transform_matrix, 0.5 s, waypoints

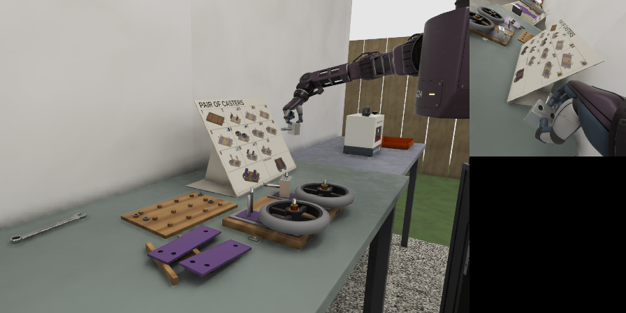R 374 -544 160, -7 11 -99, 84 55 0, 13, tips 14 21 91, 14 56 92, 6 37 53, -9 35 47, -18 36 43. Base. Camera 493 803 307, 9 -97 -21, -100 -9 1
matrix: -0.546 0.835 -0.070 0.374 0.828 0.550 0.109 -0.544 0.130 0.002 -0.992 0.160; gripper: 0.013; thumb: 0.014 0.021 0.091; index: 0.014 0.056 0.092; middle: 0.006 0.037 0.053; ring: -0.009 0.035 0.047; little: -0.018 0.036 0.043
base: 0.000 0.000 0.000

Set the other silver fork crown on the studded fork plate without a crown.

matrix: -0.767 0.633 -0.106 0.418 0.627 0.774 0.087 -0.343 0.137 0.000 -0.991 0.165; gripper: 0.000; thumb: 0.014 0.027 0.088; index: 0.016 0.046 0.087
